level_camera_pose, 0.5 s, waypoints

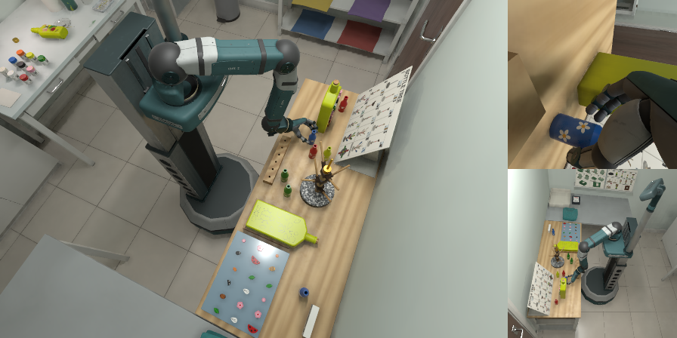R 207 1117 653, 67 61 -43, 54 0 84, 50, tips 15 15 124, 21 80 125, 4 79 125. Base. Camera 1163, -5 91 40, 100 6 0
R552779413567561457554500584050t500500500i500500500m500500500 B500500500

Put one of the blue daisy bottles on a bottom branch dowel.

R553780413566561457554500584040t500506500i500495500m500495500
